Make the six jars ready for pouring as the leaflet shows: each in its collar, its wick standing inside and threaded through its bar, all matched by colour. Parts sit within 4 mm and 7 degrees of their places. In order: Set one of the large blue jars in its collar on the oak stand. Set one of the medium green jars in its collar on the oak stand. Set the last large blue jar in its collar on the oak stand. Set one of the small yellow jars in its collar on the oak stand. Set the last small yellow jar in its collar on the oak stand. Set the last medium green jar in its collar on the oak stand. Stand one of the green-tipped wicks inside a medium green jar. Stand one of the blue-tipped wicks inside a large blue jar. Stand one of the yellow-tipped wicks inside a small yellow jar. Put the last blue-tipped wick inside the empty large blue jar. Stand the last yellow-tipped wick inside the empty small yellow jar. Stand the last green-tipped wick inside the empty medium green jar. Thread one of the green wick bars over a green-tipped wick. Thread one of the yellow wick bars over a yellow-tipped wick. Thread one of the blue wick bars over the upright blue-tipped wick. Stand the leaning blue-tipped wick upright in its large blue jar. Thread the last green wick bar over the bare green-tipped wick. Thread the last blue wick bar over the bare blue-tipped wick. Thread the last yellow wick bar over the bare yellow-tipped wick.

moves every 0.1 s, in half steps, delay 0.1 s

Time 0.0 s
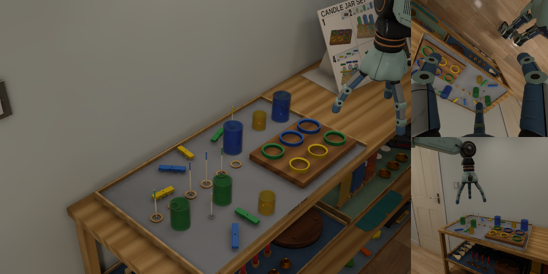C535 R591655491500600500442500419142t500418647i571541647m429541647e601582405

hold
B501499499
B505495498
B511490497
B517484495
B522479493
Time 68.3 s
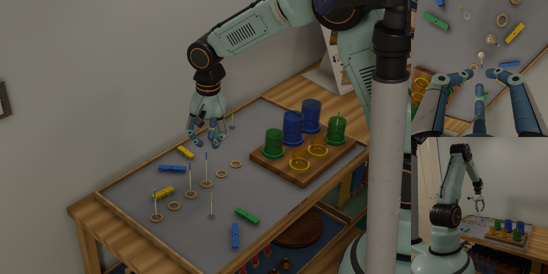C535 R501698521501600500428501570027t500479646i519511646m481511647e565590485

hold
hold
hold
hold
R500516500t500504500i496498500m504497500
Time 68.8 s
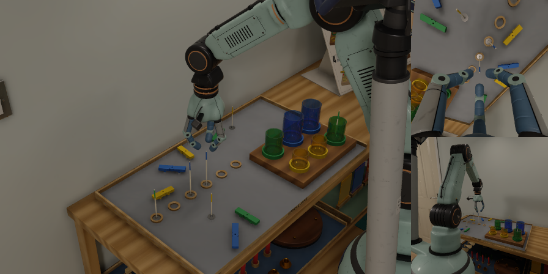C535 R500699521500600500428500570027t500479646i519511646m481511647e564590485

R500532500
R500536500t500504500i496498500m504497500
R500530500t500504500i496498500m505498500
R500522500t500504500i496498500m505498500
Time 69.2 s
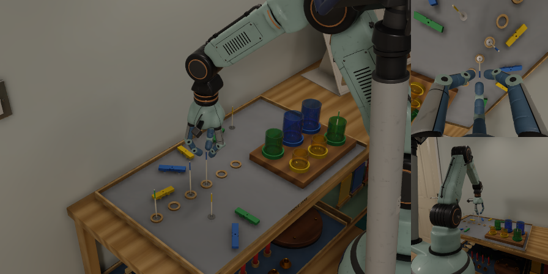C535 R500705520500600500428500570019t500483646i515509646m485508647e562592486

R500518500t500504500i496498500m505498500
R500510500t500504500i496497500m505497500
Rt500504500i496497500m505497500
Rt500504500i496497500m505497500
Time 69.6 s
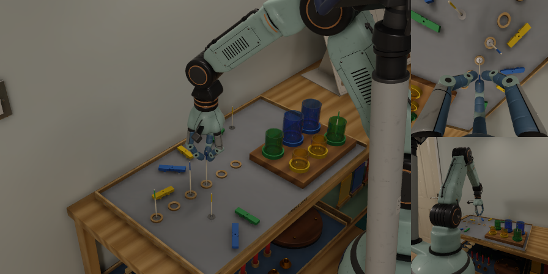C535 R500708521500600500428500570008t500488646i511506647m491506647e560593487

Rt500504501i495498500m505497500
Rt500504501i495498500
Rt500501500i499499499m502499499
Rt500503497i495497496m506496496
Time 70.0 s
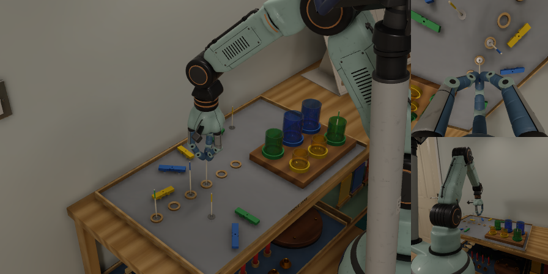C535 R500708520500600500428500570000t500492648i507505648m494504648e560593487

hold
R500498500i495497497m505497497
R500478500i496498498
R503454503m504498498
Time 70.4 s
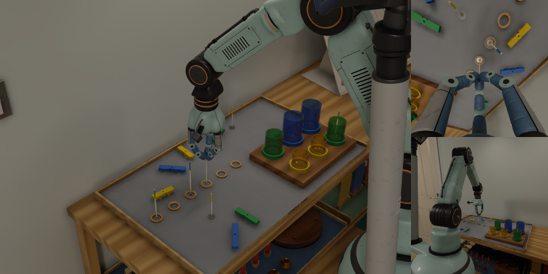C535 R500708520500600500428500570000t500491646i507504646m495503647e560593487

R511426509
R522406518
R540404531
R558412544
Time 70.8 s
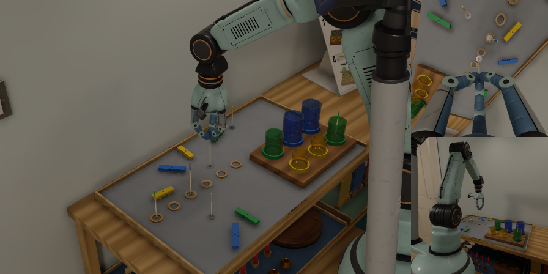C535 R503691523500600500428500570000t500491646i507504646m495503647e568588484

R573430557
R586450568
R593472572
R595486575
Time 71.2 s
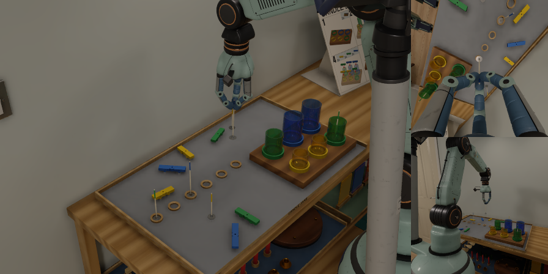C535 R520677536499600500428500570000t500491646i507504646m495503647e579583481

R597496576i496497498
R597500576
R595502575
R598502578
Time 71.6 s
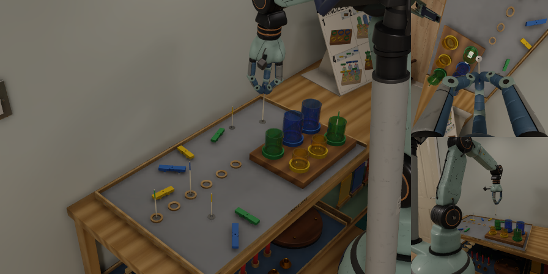C535 R540676552499600499428500570000t500491646i507504647m495503647e584582483

R598502578
R595504575
R597504576
R590506572
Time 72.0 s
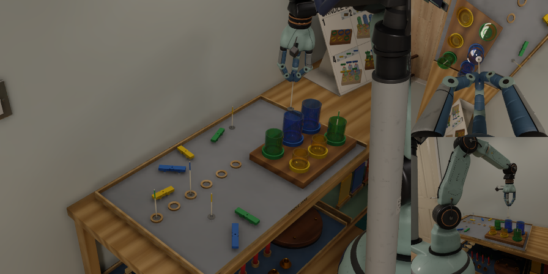C535 R562676569499600499428500570000t500491646i507504647m495503647e586584490

R572508556
R553508541
R532508525
R515508513
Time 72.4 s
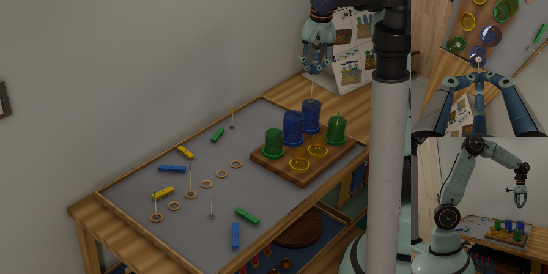C535 R576677580499600499428500570000t500491646i507504647m495503647e589587498

R505504506
hold
hold
R500500500
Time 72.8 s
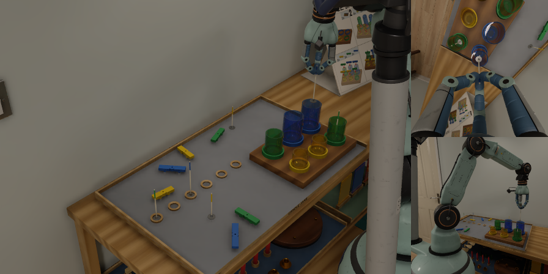C535 R577678581500600500428500570000t500491646i507504647m495503647e589587499

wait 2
R497504506
R497510511
R497532508
R500554503
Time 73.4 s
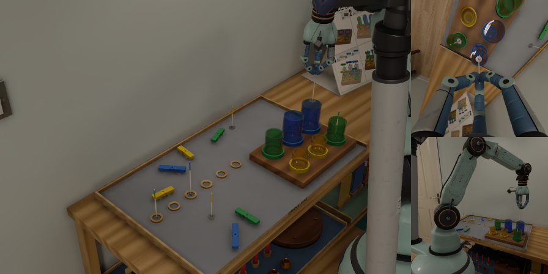C535 R577679582500600500428500570000t500491646i507504647m495503647e589588501

R500560500i496496498
R500554500
R500548500
R500544500
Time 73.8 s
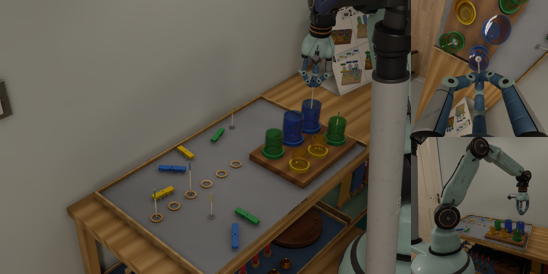C535 R577691582500600500428500570000t500491646i508503647m495503647e588591505

R500536500
R500530500
R501524499
R501518499
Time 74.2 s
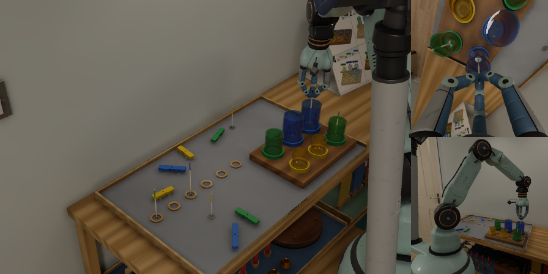C535 R576699582500600500428500570000t500491646i508503647m495503647e588593508

R500508500
hold
hold
R500500500
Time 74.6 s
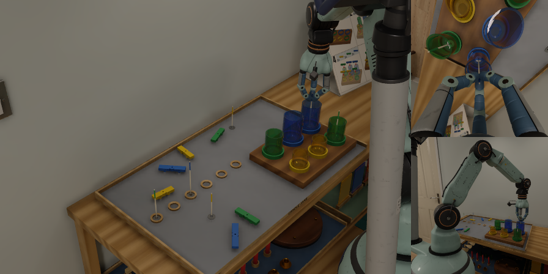C535 R577701582500600500428500570000t500491646i508503647m495503647e587593509

Rt500502499i497498498m503499498
Rt500501500i499499500m501500500
Rt500499500i501501500m499501500
Rt500497500i503502500m497502500
Rt500495500i504502500m495502500
Rt500487500i511507500m486508500
Rt500490500m488507500
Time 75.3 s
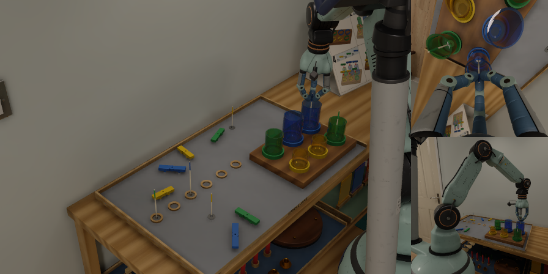C535 R577701582500600500428500570005t500488646i510505647m493504647e587593509

Ri507505500
hold
hold
hold
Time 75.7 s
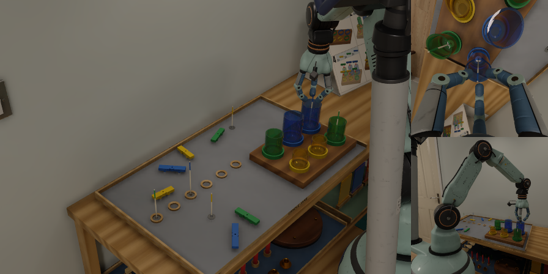C535 R577701582500600500428500570028t500478646i519511647m481511647e587593509

R500498500
R500494500
R500472500
R496450501
R470438503
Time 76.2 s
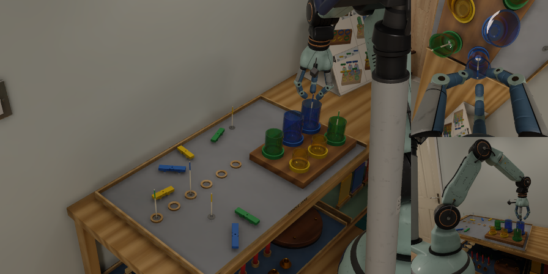C535 R576697582500600500428500570028t500478646i519511647m481511647e588592507

R439438505
R408462510
R385488515
R375502516
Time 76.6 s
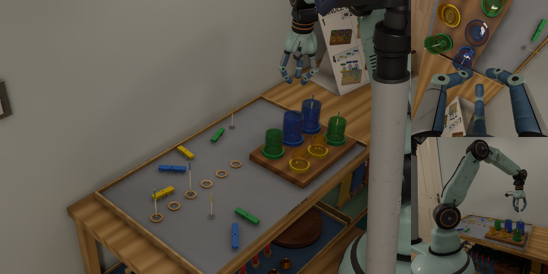C535 R561687584500600500428500570028t500478646i519511647m481511647e584592505

R375504516
R376512515
R382528515
R398556514
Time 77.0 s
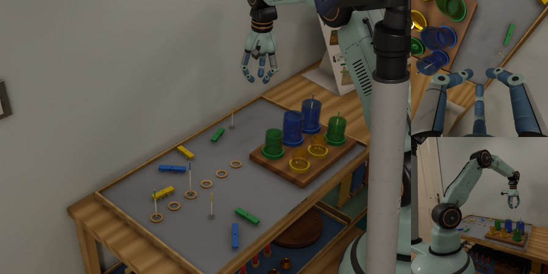C535 R534689587501600500428501570029t500478646i519511647m481511647e573600512

R416578510
R449580507
R479566504
R494544500
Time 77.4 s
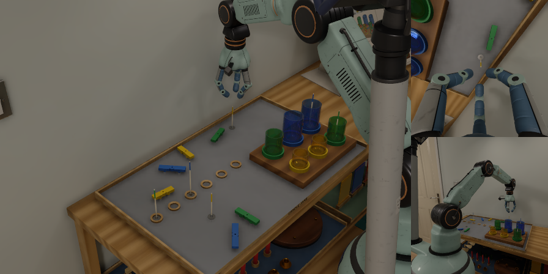C535 R519704589501600499428501570029t500478646i519511647m481511647e563613519

R499524501
R500512500
hold
hold
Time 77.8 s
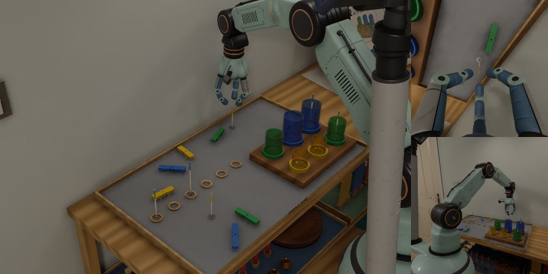C535 R519709589500600500428500570029t500478646i519511647m481511647e562615520

hold
hold
R500516500t500505500i495497499m505497499
R501532499
R501534499t500505500i495497500m505497500
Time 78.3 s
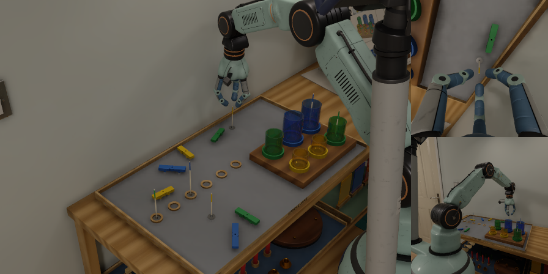C535 R519711589500600500428500570024t500480647i517510647m483510646e562615521

R500528500t500505500i496498500m504498500
R500524500t500505500i496498500m504498500
R500520500t500505500i495498500m504498500
Rt500505500i496498500m504498500
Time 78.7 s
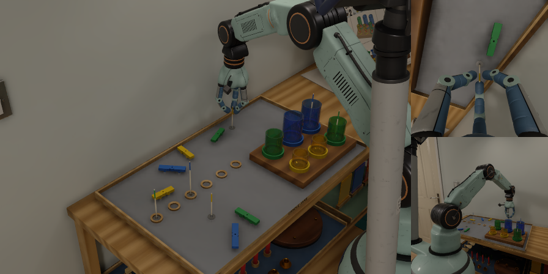C535 R519717589500600500428500570012t500487647i512507647m488507646e561618522

Rt500505500i496497500m504497500
R500500500t500505500i495497500m504497500
Rt500505500i495497500m504497500
Ri495497500m505497500
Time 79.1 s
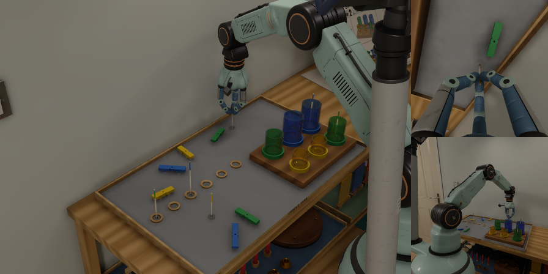C535 R519718589500600500428500570001t500493647i508504647m492505647e561618522

Rt500502499i497498498m503499498
Rt500503497i495497496m505498496
hold
R500496500t500503498i495498497
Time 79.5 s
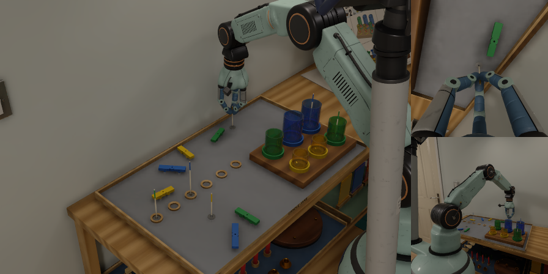C535 R519718589500600500428500570000t500493646i507503647m493504646e561618522

R501476499m504498498
R503450497
R513420490
R526400484
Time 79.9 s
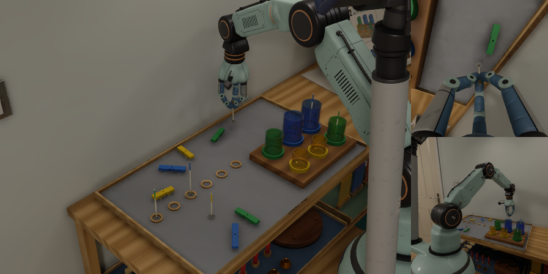C535 R519710589500600500428500570000t500493646i507504647m492504646e562616521

R546398470
R564408457
R584428443
R598450435
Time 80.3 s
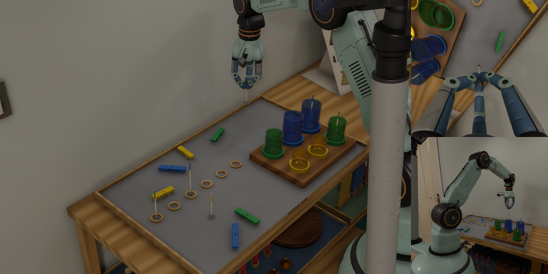C535 R530689581500600501428499570000t500494646i507504647m492504646e570601511

R604472430
R604490430
R605502428
R608508428
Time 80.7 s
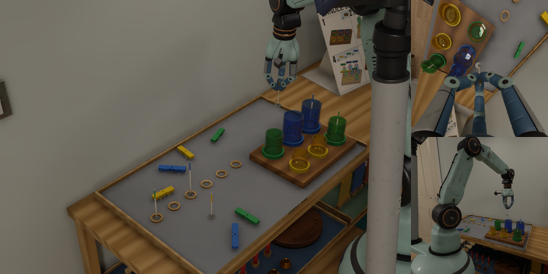C535 R553684566499600501428499570000t500494646i507504647m492504646e582587495

R604520430
R595532435
R571540453
R546544470
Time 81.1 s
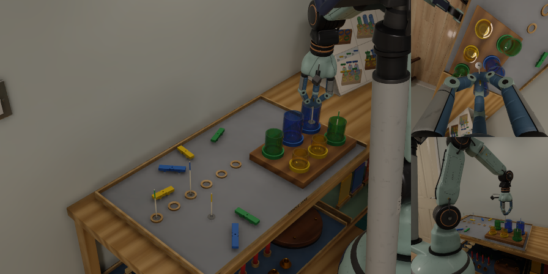C535 R574689552499600500428499570000t500494646i507504647m492504646e590580481

R523536487
R507524496
R501512499
hold
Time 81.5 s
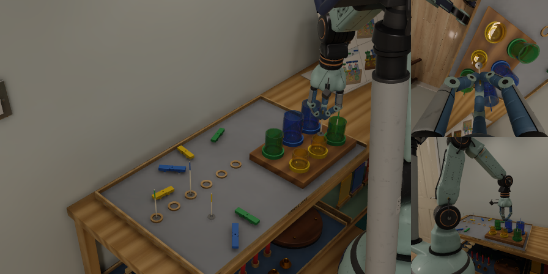C535 R578696549500600500428500570000t500494646i507504647m492504646e591580481

hold
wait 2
R499522499
R497544497
R497548500
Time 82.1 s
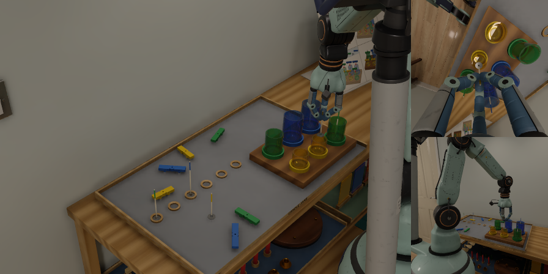C535 R578698549500600500428500570000t500494646i507504647m492504646e591581482

R500540500
R500532500
R500528500
R500522500
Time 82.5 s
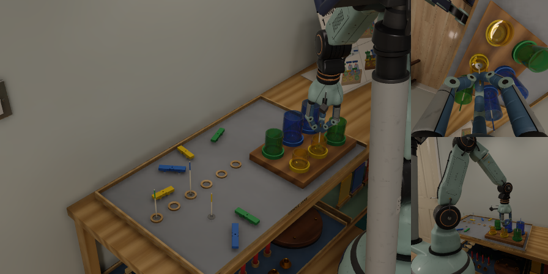C535 R578707549500600500428500570000t500494646i507504647m492504646e589583488

R500516500
Rt500502499m504497498
hold
hold
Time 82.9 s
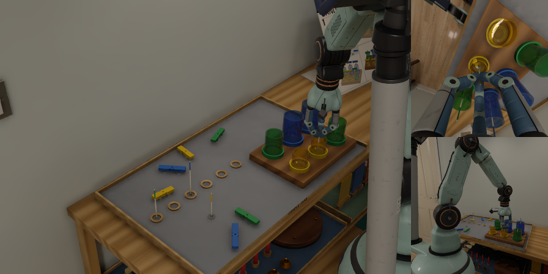C535 R578710549500600500428500570000t500493646i506504647m492504646e588584491

Rt500501500i498499499m502499499
Rt500501500i499500500m500501500
Rt500498500i502501500m498501500
Rt500496500i504502500m496502500
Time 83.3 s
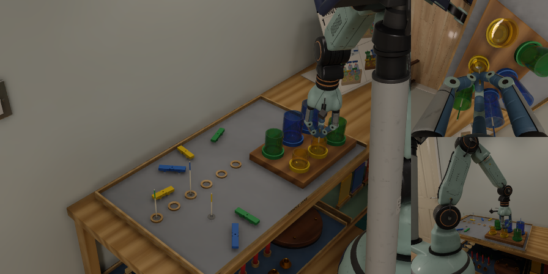C535 R578710549500600500428500570000t500493647i507504647m492504647e588584490

Rt500489500i510506500m491505500
Rt500487500i511507500m490506500
Rm493505500
hold
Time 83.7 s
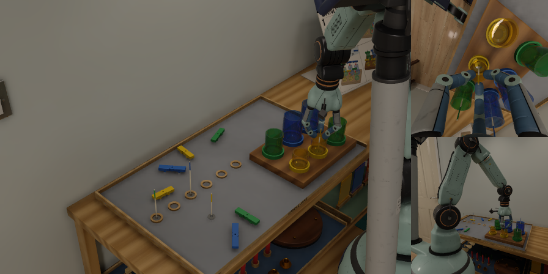C535 R578710549500600500428500570022t500481647i516509647m483509646e588584490

Ri502501500
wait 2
R500498500
R500484500
R500460500
